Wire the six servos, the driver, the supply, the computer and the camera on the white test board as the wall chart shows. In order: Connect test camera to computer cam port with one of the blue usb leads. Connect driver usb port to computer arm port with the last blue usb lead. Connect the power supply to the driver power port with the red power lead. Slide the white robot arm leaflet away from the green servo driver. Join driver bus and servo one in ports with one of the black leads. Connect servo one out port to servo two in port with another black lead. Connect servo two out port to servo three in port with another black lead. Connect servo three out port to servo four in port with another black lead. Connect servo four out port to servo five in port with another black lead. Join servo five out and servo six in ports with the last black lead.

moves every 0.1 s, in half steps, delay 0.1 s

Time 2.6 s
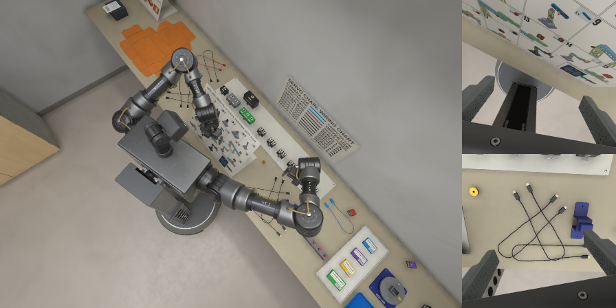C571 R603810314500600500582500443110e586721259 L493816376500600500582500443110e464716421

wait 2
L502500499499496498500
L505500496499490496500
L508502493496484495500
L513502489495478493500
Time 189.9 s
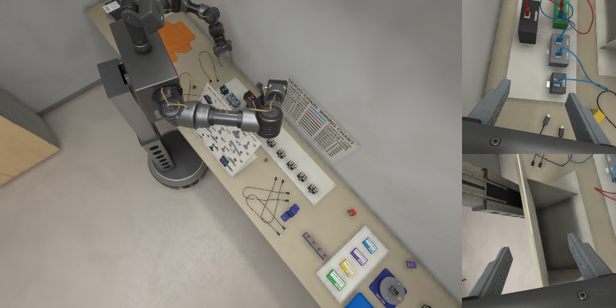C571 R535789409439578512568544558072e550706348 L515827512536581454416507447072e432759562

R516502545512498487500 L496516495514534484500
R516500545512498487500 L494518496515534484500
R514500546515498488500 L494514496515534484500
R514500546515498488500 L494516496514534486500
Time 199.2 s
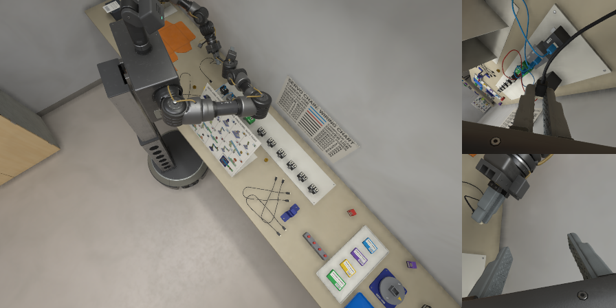C571 R516790500504546589529415543072e548739386 L501827513539567437543547577012e421747570

R496502506 L507462502476470509500
R494502506 L508464504476470509500
R494502506500500500460 L508466504473472508500
R494502506500500500460 L506468504474472510500
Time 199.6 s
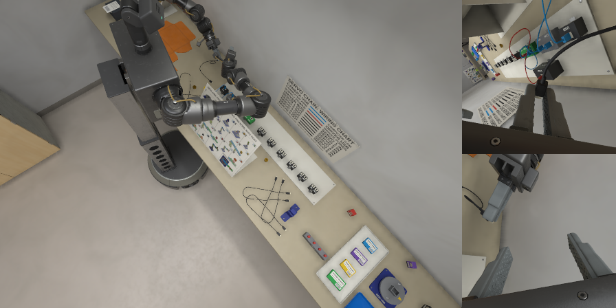C571 R515790501504546589529415543072e547740387 L503819514548560436523562575012e414747571

R496502506500500500460 L506470504476472509500
R496502506500500500473 L508472504476472509500
R496502506 L508474504476472509500
R494502506 L510474503473472508500
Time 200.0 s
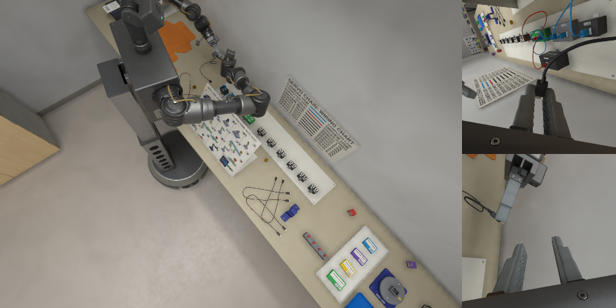C571 R514791503504546589529415543028e547741389 L504813515557551436504576565012e408748572

R494502506 L508476505473472508500
R496504506 L508478505473472508500
R496504508 L508480504474474510500
R498504507 L508482505473474508500
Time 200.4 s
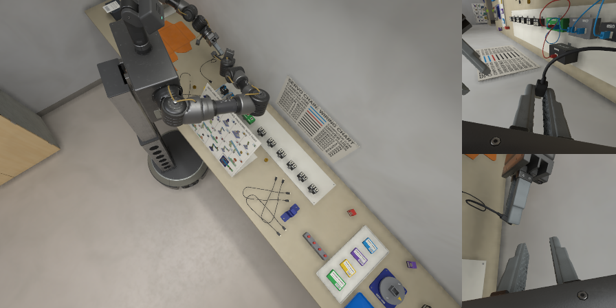C571 R513791504504546589529415543028e546742390 L506808516567543440488586549012e404749571

R498502507 L508484505473474508500
R500504506 L508484505473472508500
R498504507 L508484505473474508500e489504498
R498504507 L508488505470474506500e490506497
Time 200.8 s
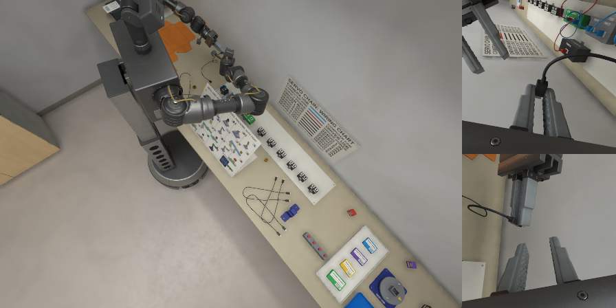C571 R513792506504546589529415543028e545742392 L508804517575537445475593528012e400751571

R499502509502500499500 L511490507470474506500
R501504508 L510492505470474506500
R501504508 L511490507472474506500
R500502506e499494509 L511492507472474504500
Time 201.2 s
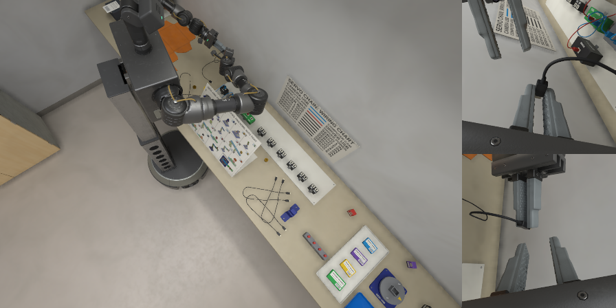C571 R513793507504546589529414543028e545743393 L510802518583530453468595504012e398753570

R500502506 L511494507471474502500
R500504506 L509496507469474503500
R500506506 L509498507471476502500
R500504506 L511498507475480503500
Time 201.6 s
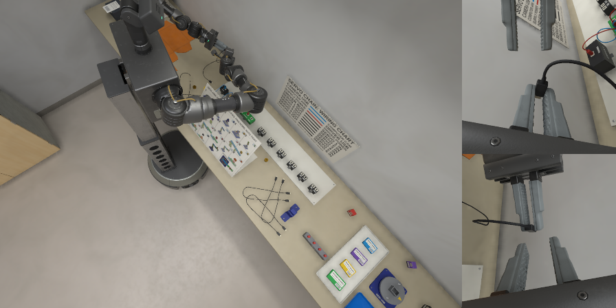C571 R513794509504545589529414543028e544743395 L512801520590524463467592478012e397757568

R500502506 L510498505479482501500
L506498504484486502500
L503500501487490500500
R500500500
